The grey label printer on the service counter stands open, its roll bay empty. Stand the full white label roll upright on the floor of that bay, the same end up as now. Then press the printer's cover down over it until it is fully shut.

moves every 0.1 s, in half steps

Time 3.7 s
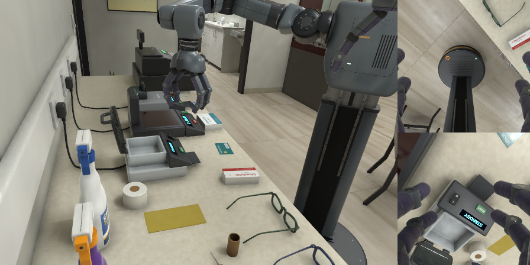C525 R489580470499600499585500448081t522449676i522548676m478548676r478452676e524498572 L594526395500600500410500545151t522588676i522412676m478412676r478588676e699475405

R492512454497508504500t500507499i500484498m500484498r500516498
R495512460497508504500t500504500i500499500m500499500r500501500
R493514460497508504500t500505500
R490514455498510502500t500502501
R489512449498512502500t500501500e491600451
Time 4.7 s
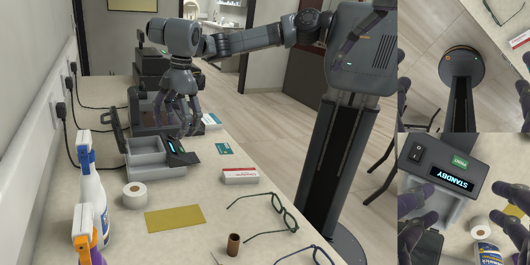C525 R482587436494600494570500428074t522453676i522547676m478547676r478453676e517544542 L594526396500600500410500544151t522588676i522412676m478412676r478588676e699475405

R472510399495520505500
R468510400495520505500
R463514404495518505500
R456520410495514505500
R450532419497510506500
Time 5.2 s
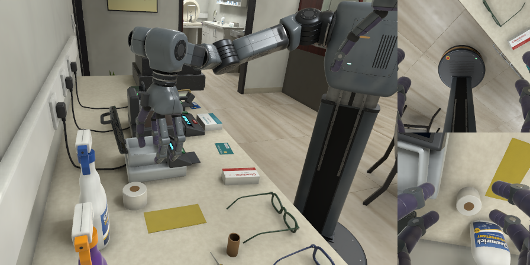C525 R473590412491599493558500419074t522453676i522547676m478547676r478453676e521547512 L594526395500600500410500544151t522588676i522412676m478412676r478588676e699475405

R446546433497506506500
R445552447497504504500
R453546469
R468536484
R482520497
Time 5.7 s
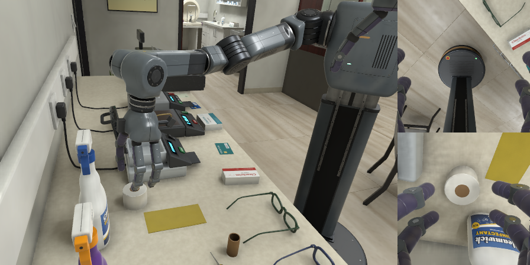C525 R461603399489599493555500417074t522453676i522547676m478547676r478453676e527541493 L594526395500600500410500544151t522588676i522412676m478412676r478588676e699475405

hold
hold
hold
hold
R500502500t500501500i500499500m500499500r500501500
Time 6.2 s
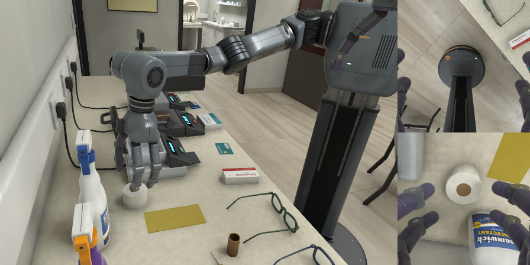C525 R460603399488599492555500417074t522453676i522547676m478547676r478453676e526541493 L594526395500600500410500544151t522588676i522412676m478412676r478588676e699475405

R500512500t500505500i500495500m500495500r500505500
R500526502
R500540502t500505500i500495500m500495500r500505500
R500546500t500505500i500495500m500495500r500505500
R502540498t500505500i500495500m500495500r500505500
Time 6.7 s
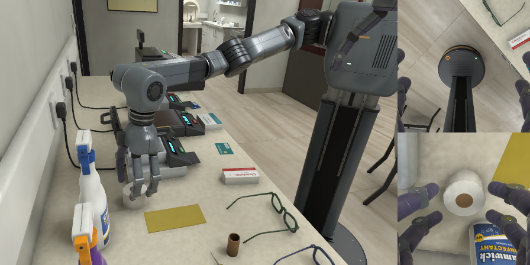C525 R460612399489599493555500417061t522460676i522540676m478540676r478460676e527543492 L594526395500600500410500545151t522588676i522412676m478412676r478588676e699475405

R502530500t500505500i500495500m500495500r500505500
R500514500t500505500i500495500m500495500r500505500
Rt500505500i500495500m500495500r500505500
Rt500505500i500494500m500494500r500505500
Rt500505500i500494500m500494500r500506500
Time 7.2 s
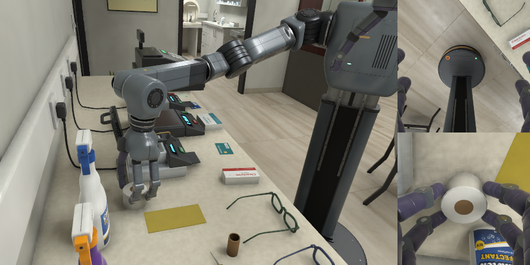C525 R460615399488599492555500417047t522468676i522533676m478534676r478466676e528544492 L594526395500600500410500544151t522588676i522412676m478412676r478588676e699475405

Rt500505500i500499500m500499500r500501500
Rt500504499i500493498m500493498r500507498
Rt500509497i500486496m500486496r500514496
Rt500512496i500479494m500479494r500520494
Ri500481494
hold
Ri500482495
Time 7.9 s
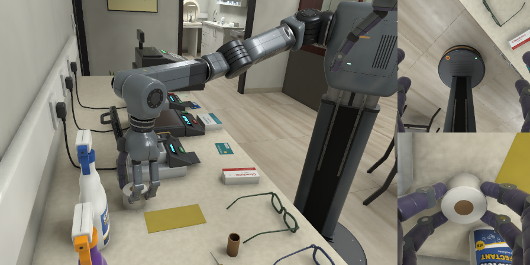C525 R460615399489599493555500417042t522470676i522531676m478532676r478467676e528544492 L594526395500600500410500544151t522588676i522412676m478412676r478588676e699475405

hold
R502498500
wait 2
R500478500
R502456502
R507430507500502500500
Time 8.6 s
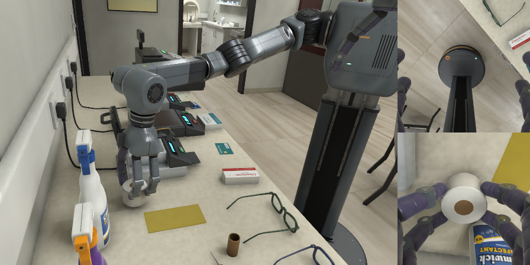C525 R460611399488599492555500417042t522470676i522531676m478532676r478467676e527544493 L594526395500600500410500544151t522588676i522412676m478412676r478588676e699475405

R513412517500506500500
R518408534500510500500e479502545
R523420551500514500500
R521442573500518498500
R517462591500518498500
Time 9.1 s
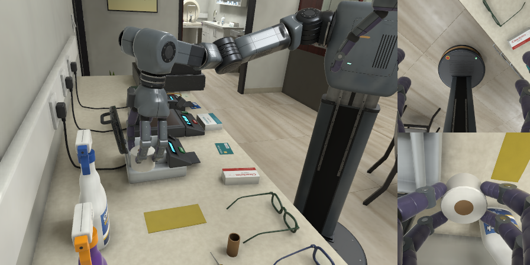C525 R465590411487599493546500411042t522470676i522531676m478532676r478467676e521545509 L594526395500600500410500544151t522588676i522412676m478412676r478588676e699475405

R508480599500518498500
R499492602500516498500
R485502599502514498500
R475508591502512498500
R471512566
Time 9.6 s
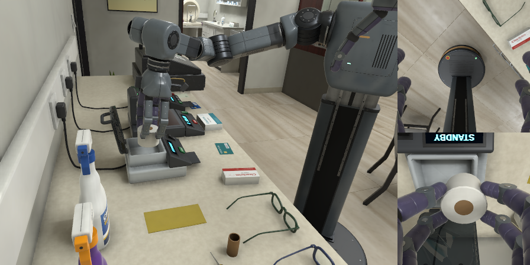C525 R463588437486599495533500406042t522470676i522531676m478532676r478467676e517545535 L594526395500600500410500544151t522588676i522412676m478412676r478588676e699475405

R474512542
R484508519
L502500498
hold
hold
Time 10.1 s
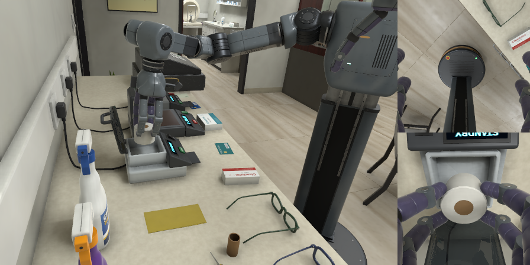C525 R460590443486599496532500405042t522470676i522531676m478532676r478467676e517544539 L594526395500600500410500544151t522588676i522412676m478412676r478588676e699475405

hold
hold
hold
R502500500
hold
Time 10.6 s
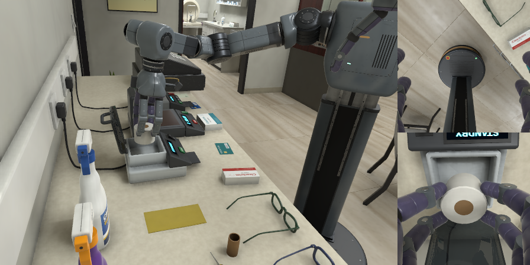C525 R460590443486599496532500405042t522470676i522531676m478532676r478467676e517544539 L594526395500600500410500545151t522588676i522412676m478412676r478588676e699475405

hold
hold
R500514502
R500532502
R500540500
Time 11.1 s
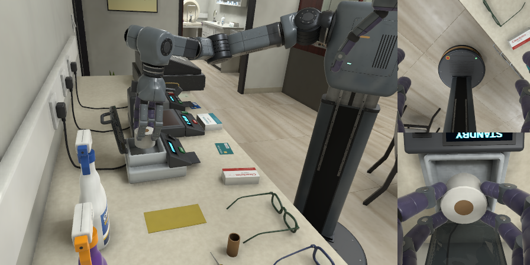C525 R460595443486599496532500405042t522470676i522531676m478532676r478467676e517545539 L594526395500600500410500544151t522588676i522412676m478412676r478588676e699475405

R502540500
R502534500
R502524500
R502516500
R500514500t500509497i500487496m500486496r500514496
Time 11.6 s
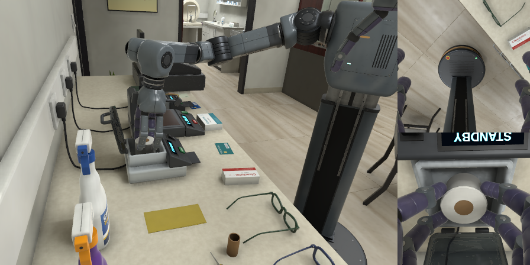C525 R460602443486599496532500405042t522470676i522531676m478532676r478467676e518547540 L594526395500600500410500544151t522588676i522412676m478412676r478588676e699475405

R500508500t500503499i500496499m500495499r500505499
R502504500t500499500i500501500m500501500r500499500
Rt500498500i500502500m500502500r500498500
Rt500497500i500503500m500503500r500497500
Rt500496500i500504500m500504500r500496500
hold
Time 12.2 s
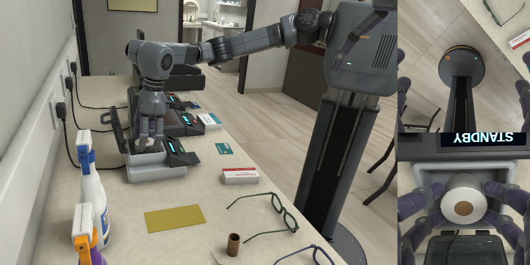C525 R460603443486599496532500405051t522465676i522536676m478536676r478463676e518547540 L594526395500600500410500544151t522588676i522412676m478412676r478588676e699475405

R500496500t500497500m500502500r500499500
R500480500
R498458500i500501500
R496432497497502504500
R493412497496502509500t500504500i500496500m500496500r500504500
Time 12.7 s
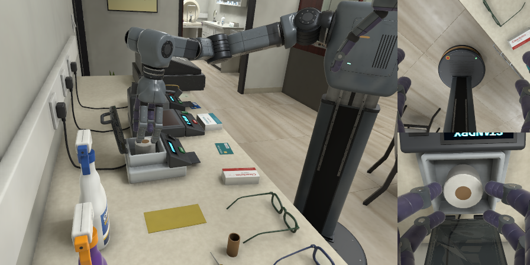C525 R459592443484599495532500405055t522463676i522537676m478537676r478463676e517545540 L594526395500600500410500544151t522588676i522412676m478412676r478588676e699475405

R483402495495500513500t500511500i500488500m500488500r500512500e494480499
R473404491495500517500t500511500m500488500r500512500
R458414486494500519500t500511500i500489500m500488500r500512500
R444424481494500519500t500511500i500489500m500488500r500512500
R430442475495500515500t500501500i500499500m500498500r500502500
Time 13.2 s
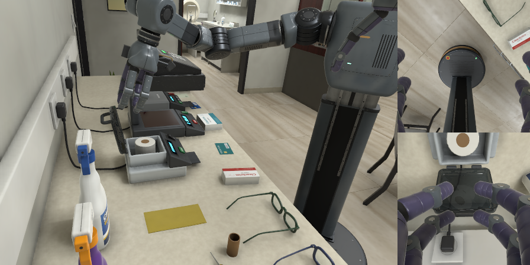C525 R447568439469594489532500405023t522480676i522522676m478521676r478479676e515539537 L594526395500600500410500544151t522588676i522412676m478412676r478588676e699475405

R418458470496500511500t500505499i500492498m500492498r500508498
R410480469497500507500t500504500i500495500m500495500r500505500
R408504468t500504500i500496500m500495500r500504500
R418534470t500503501i500498501r500502501
R433554477t500503499i500495498m500494498r500505498 L500500500
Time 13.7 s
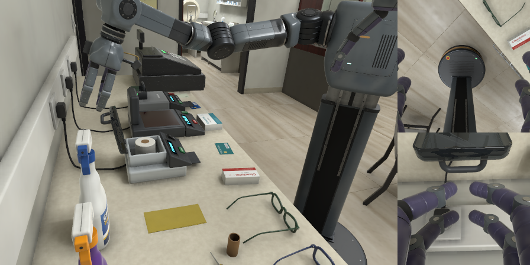C525 R424569431466593488532499405014t522483676i522517676m478516676r478484676e516534517 L594526395500600500410500545151t522588676i522412676m478412676r478588676e699475405

R460556486t500501500i500498500m500499500r500501500
R485546495
R505530505m500502501
R521512508i500501501
R536490513
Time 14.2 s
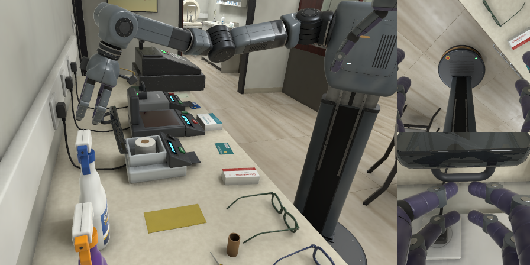C525 R423577431465593488532500405012t522484676i522516676m478515676r478485676e517536515 L594526395500600500410500544151t522588676i522412676m478412676r478588676e699475405

R550474517m500501500
R567472523503500496500
R580476527503500493500
R586488530505500487500
R586504530506500481500
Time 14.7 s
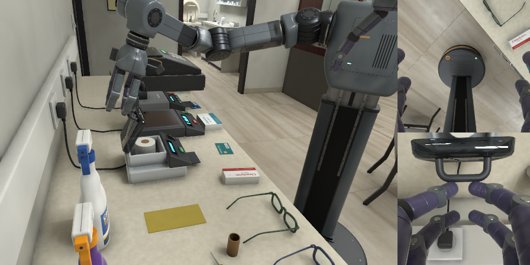C525 R444572438470595490532500405012t522484676i522516676m478516676r478485676e515539531 L594526395500600500410500544151t522588676i522412676m478412676r478588676e699475405

R580522527506500479500
R574536526506500481500e504516531
R561542522505500483500
R546540517505500485500
R533536510504500489500
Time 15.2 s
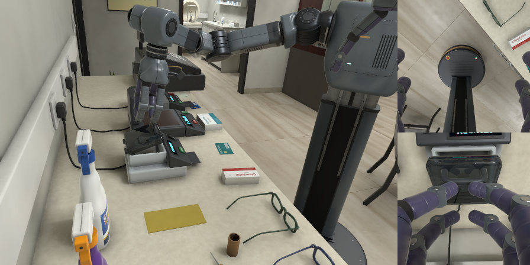C525 R460580443483598494532500405012t522484676i522516676m478516676r478485676e516542540 L594526395500600500410500544151t522588676i522412676m478412676r478588676e699475405

R523532506504500491500
R517524505
R513520505
R507516503
R504514503
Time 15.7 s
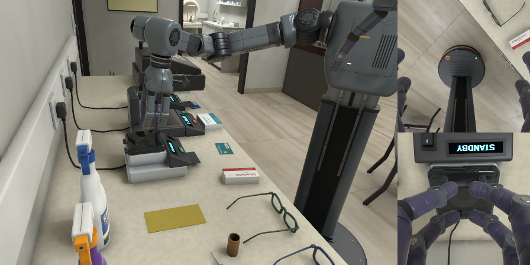C525 R465587445486599496532500405012t522484676i522516676m478516676r478485676e517543542 L594526395500600500410500544151t522588676i522412676m478412676r478588676e699475405

R502516502
R502520500
R500516500
hold
hold
R500494500
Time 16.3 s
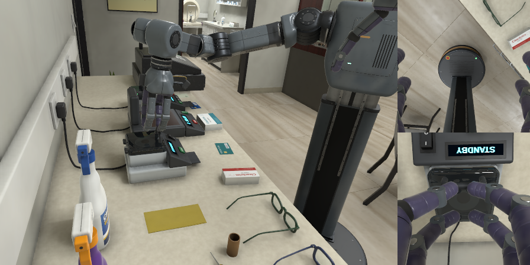C525 R465589445487599495532500405011t522484675i522514675m478516676r478485676e517544543 L594526395500600500410500544151t522588676i522412676m478412676r478588676e699475405

R502470502t500495501i500508502m500505500r500494500
R509434504t500489500i500513500m500511500r500489500
R523410508i500511500
R539406511i500506499r500493500
R546414515i500502500
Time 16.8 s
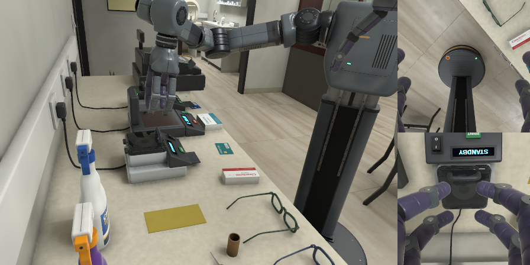C525 R470571447486599495532500405034t522474676i522526676m478526676r478475676e516539543 L594526395500600500410500545151t522588676i522412676m478412676r478588676e699475405

R540438514
R530464512e497478516
R517484507e497480514
hold
R500500500
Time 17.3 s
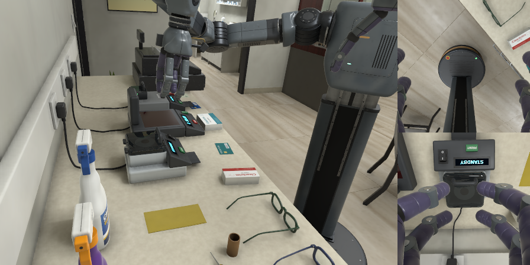C525 R477562449486599496532500405034t522473676i522527676m478526676r478474676e515534547 L594526395500600500410500544151t522588676i522412676m478412676r478588676e699475405

hold
hold
hold
hold
hold
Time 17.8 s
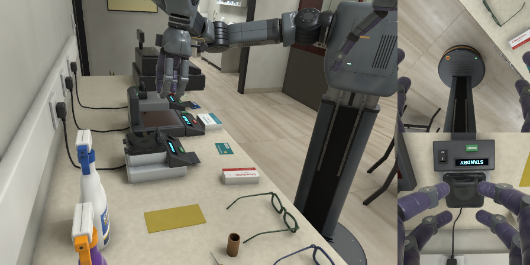C525 R477562449487599496532500405034t522473676i522527676m478526676r478474676e515534546 L594526395500600500410500544151t522588676i522412676m478412676r478588676e699475405

hold
hold
hold
hold
hold
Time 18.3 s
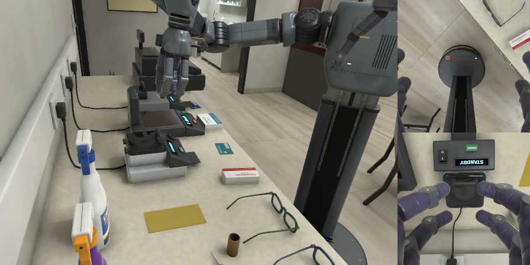C525 R477562449487599496532500405034t522473676i522527676m478526676r478474676e515534546 L594526395500600500410500544151t522588676i522412676m478412676r478588676e699475405

done
